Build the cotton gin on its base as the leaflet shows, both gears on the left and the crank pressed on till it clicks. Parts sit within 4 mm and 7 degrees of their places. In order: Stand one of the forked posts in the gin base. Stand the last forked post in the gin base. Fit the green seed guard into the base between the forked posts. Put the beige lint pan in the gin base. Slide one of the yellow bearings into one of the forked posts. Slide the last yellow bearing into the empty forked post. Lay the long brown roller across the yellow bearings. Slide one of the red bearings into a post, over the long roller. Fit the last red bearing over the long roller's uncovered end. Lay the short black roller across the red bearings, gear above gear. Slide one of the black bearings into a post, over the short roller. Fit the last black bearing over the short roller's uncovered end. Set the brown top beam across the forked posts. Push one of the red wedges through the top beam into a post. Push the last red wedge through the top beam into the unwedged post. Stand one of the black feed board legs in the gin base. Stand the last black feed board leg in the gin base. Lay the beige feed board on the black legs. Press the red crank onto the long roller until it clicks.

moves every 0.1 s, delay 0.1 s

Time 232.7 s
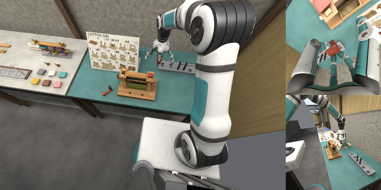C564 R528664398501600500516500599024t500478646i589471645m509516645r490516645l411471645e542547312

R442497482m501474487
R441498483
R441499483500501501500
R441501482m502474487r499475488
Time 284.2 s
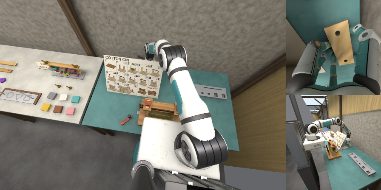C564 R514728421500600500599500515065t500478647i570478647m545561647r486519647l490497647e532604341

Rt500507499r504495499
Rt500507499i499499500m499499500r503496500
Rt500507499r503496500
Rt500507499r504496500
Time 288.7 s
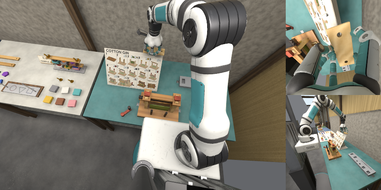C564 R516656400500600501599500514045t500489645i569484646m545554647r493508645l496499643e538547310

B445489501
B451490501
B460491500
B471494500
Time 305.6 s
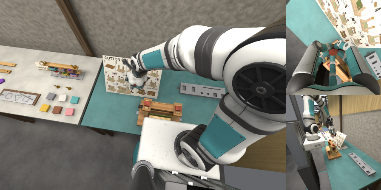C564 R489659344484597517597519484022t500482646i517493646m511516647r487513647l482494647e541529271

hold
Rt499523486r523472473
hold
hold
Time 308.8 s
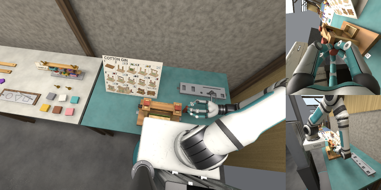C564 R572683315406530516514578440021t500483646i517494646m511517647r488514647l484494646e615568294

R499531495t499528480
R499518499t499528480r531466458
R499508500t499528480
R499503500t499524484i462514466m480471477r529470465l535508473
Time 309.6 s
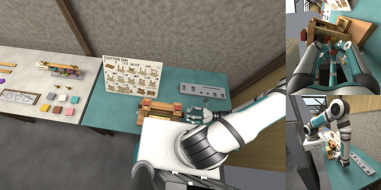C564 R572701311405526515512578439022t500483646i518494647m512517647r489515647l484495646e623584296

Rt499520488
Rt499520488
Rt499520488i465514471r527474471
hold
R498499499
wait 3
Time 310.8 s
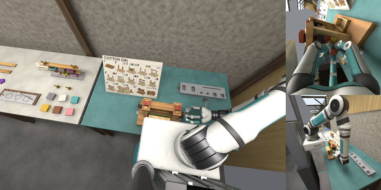C564 R570701311407534515518576437022t500483646i518494647m512517647r489515647l484495646e620579296

R494498500
R495499500500499499500
R496500500t499520488i465515470m481476482l530505480
R497501500t499521487i464516468m480475480r528472467l531505478
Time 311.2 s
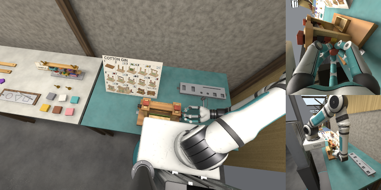C564 R568700311409539514522575437022t500483646i518493647m513517648r489515647l484495646e617575297

R497502499t499524485i461516464m478471476r530469463l535506475
R498502499500500502500t499524485
R498502499501500506500t499525484i460517461m477470474r530468461l536507473
R497503499502500509500t499528481i458517458m475467469r531466456l539508468
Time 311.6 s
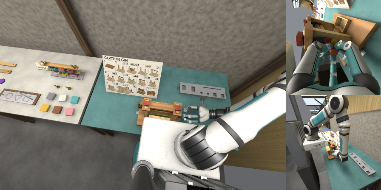C564 R567701311408536514520575437022t500483646i518494647m512517647r489515647l484495646e618576298

R495502500501500508500t499528481
R493501500501500505500t499527481
Rt499527481
R497500499500500501500
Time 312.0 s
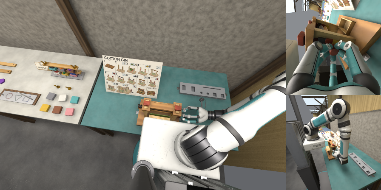C564 R565701311405526515512578439021t500483646i518494647m512517647r489515647l484495646e621583299

hold
hold
R494500500
R490500501
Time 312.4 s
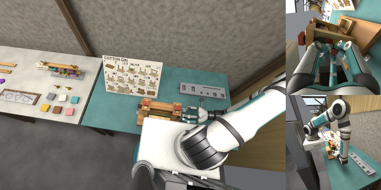C564 R565701312404526515512578439021t500483646i518494646m512517647r489515647l484495646e621583300

R488501501
R488501501t499527482i458517457l538508469
Rt500530478i460513464m475464463r526465462l539513464
R491502500
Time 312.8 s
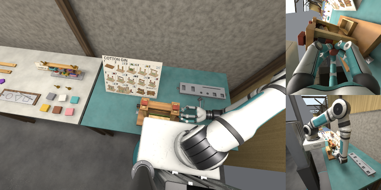C564 R562701312405526515512578439021t500483646i518494646m512517647r489515647l484494646e619583301

hold
hold
R499502499
R505502498
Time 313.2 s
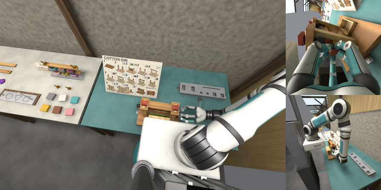C564 R562701312405526515512578439021t500483646i517494646m511517647r488514647l484494646e619583301

R511501497
R513501496
R508500497
hold
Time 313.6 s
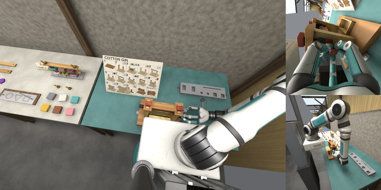C564 R567701311404525515511578438021t500483646i517493646m511517647r488514647l484494646e622584299

R503501499
hold
R502501499
R497501500
R493501500
R494500500
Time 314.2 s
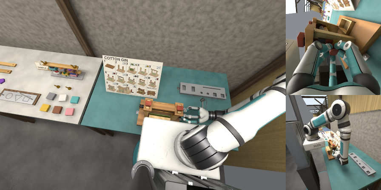C564 R566701311404525515511578438021t500483646i517494646m511517647r488514647l484494646e621584299

hold
hold
Rt500524484i467511475m480471475r522472474l532511475
Rt500509496i488504494m492489494r509489494l512504494
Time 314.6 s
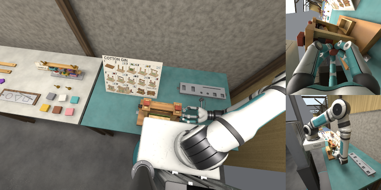C564 R565701312405526515512578438021t500483646i517494646m511517647r488514647l484494646e621583300

Rt500499500i500500501m500500501r501500500l500501500
Ri501500500m501500500r500501500l500500499
Rt500500499m501500499l500500499
Rt500500499i500500499m501500499r500500499
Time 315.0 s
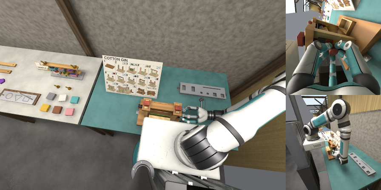C564 R565701312404526515512578438026t500480647i519493648m512518647r486515648l481493647e621583300

Rt500498499i502499499m502502499r499502499l499500499
R499500499t500494499i506498499m504505499r497507498l494498499
Rt500492500i508498499m505506500r497508498l492498499
Rt500494500i505499500m503503500r498505499
Rt500498501m501500501r500502501l497499501
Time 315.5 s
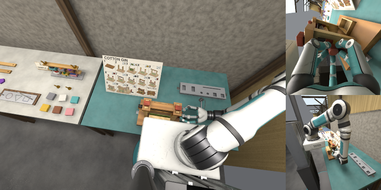C564 R565701311404526514512578438036t500475646i524492646m515522646r484520646l477492646e621584300

Rr501500501l500500501
hold
hold
hold
R508499498
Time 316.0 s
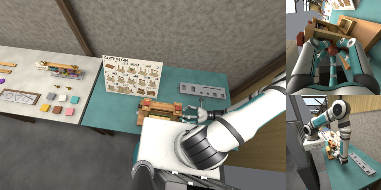C564 R565701311404526514512578438038t500473647i526491646m516522647r484522647l474491647e621584300

R517499496
R524496494
R526491493
R522482491
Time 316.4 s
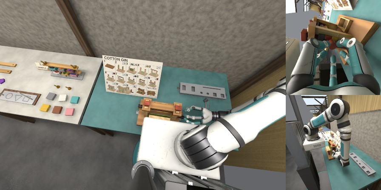C564 R573700310404526515512578438038t500473647i526491646m516522647r484522647l474491647e623583296

R514474489
R509470489
R507472490
R505479492500500500500
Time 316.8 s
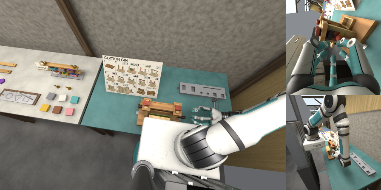C564 R580689306405526515512578439038t500473647i526491646m516522647r484522647l474491647e622574289

R502487494500500499500
R500493497
hold
hold
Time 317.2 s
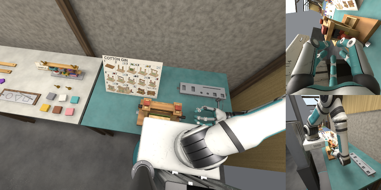C564 R581684304405527515512578438038t500473647i526491646m516522647r484522647l474491647e619568285

hold
hold
hold
hold
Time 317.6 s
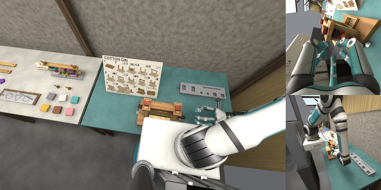C564 R581684304405527515512578438038t500473647i526491646m516522647r484522647l474491647e619568286

hold
hold
hold
hold
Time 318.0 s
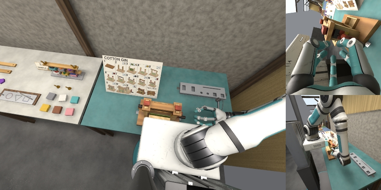C564 R581684304405527515512578438038t500473647i526491646m516522647r484522647l474491647e619568286

done
